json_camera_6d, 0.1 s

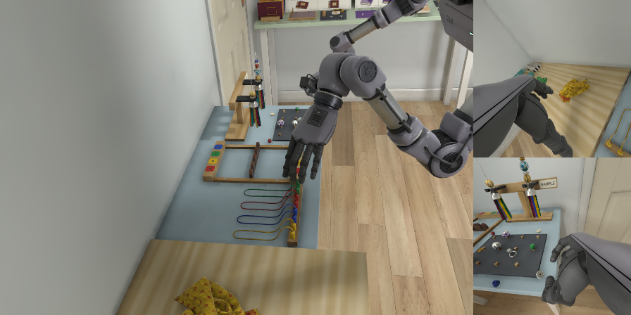R 342 -255 1839, -5 100 -5, -91 -2 41, 15, tips 16 25 108, 23 68 109, 5 44 74, -11 40 66, -27 38 59. L 155 11 1002, 2 82 57, 62 -46 64, 96, tips 15 12 123, 26 -105 124, 5 -106 125, -16 -106 122, -40 -102 103. Base. Camera 934, -11 -81 -58
{"right": {"position": [0.342, -0.255, 1.839], "rotation": [-0.412, -0.070, -0.908, -0.910, -0.024, 0.414], "gripper": 0.015, "thumb": [0.016, 0.025, 0.108], "index": [0.023, 0.068, 0.109], "middle": [0.005, 0.044, 0.074], "ring": [-0.011, 0.040, 0.066], "little": [-0.027, 0.038, 0.059]}, "left": {"position": [0.155, 0.011, 1.002], "rotation": [-0.787, -0.340, 0.515, 0.617, -0.461, 0.638], "gripper": 0.096, "thumb": [0.015, 0.012, 0.123], "index": [0.026, -0.105, 0.124], "middle": [0.005, -0.106, 0.125], "ring": [-0.016, -0.106, 0.122], "little": [-0.040, -0.102, 0.103]}, "base": [0.000, 0.000, 0.000]}

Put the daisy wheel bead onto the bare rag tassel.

{"right": {"position": [0.341, -0.253, 1.839], "rotation": [-0.412, -0.070, -0.908, -0.910, -0.024, 0.415], "gripper": 0.015, "thumb": [0.016, 0.025, 0.108], "index": [0.022, 0.067, 0.109], "middle": [0.005, 0.044, 0.074], "ring": [-0.011, 0.040, 0.066], "little": [-0.027, 0.038, 0.059]}, "left": {"position": [0.155, 0.011, 1.002], "rotation": [-0.787, -0.340, 0.515, 0.617, -0.461, 0.638], "gripper": 0.096, "thumb": [0.015, 0.012, 0.123], "index": [0.026, -0.105, 0.124], "middle": [0.005, -0.106, 0.125], "ring": [-0.016, -0.106, 0.122], "little": [-0.040, -0.102, 0.103]}, "base": [0.000, 0.000, 0.000]}
